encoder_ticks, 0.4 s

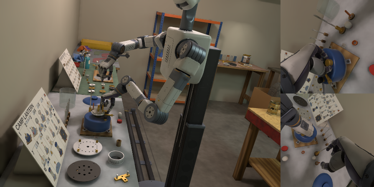R joints 49 72 -65 126 66 -49 10, 443 -218 1063, 0 0 -100, 71 70 0, 27, tips 15 18 124, 15 77 126, 6 44 74, -10 40 66, -22 39 60. L joints 20 5 -65 100 -18 -89 35, 433 -41 915, 13 35 -93, -92 38 1, 9, tips 14 -29 124, 16 -63 125, 7 -43 69, -10 -40 61, -21 -40 56. Torso joints 862. Base. Camera 513 1325 1538, -19 -92 -33, -98 14 15
2606,2864,1312,3483,2798,1489,2164,27,15,18,124,15,77,126,6,44,74,-10,40,66,-22,39,60,2278,2105,1304,3188,1838,1034,2441,9,14,-29,124,16,-63,125,7,-43,69,-10,-40,61,-21,-40,56,862,0,0,2048

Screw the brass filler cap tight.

2605,2865,1312,3483,2799,1490,2162,28,15,18,124,15,77,125,6,44,74,-10,40,66,-21,39,60,2410,2313,1218,3274,2225,1380,2051,0,21,-64,108,22,-28,108,7,-43,65,-10,-40,58,-21,-40,54,862,0,0,2048
